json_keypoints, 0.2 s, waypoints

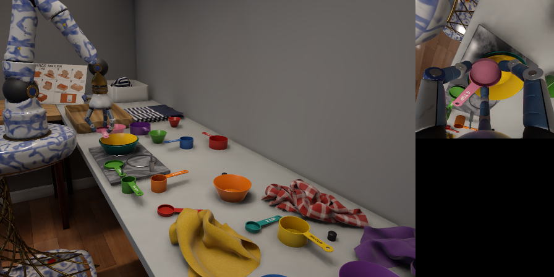R 330 -23 120, 0 2 -100, 100 4 0, 53, tips 0 -33 146, 30 17 146, -31 18 146. Base. Camera 74 -1265 503, 50 80 -33, 85 -52 4
{"arm": {"points": [330.1, -25.0, 239.6, 293.3, -24.2, 119.7, 366.3, -21.0, 119.6], "thumb": [0.0, -33.2, 146.1], "index": [30.0, 17.5, 146.1], "middle": [-30.9, 17.8, 146.3]}, "base": [0.0, 0.0, 0.000]}

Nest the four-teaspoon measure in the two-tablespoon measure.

{"arm": {"points": [328.9, -84.5, 238.4, 299.6, -86.6, 118.5, 357.5, -82.1, 118.3], "thumb": [0.0, -22.5, 142.7], "index": [16.5, 9.9, 141.5], "middle": [-16.7, 9.3, 141.6]}, "base": [0.0, -0.2, 0.000]}
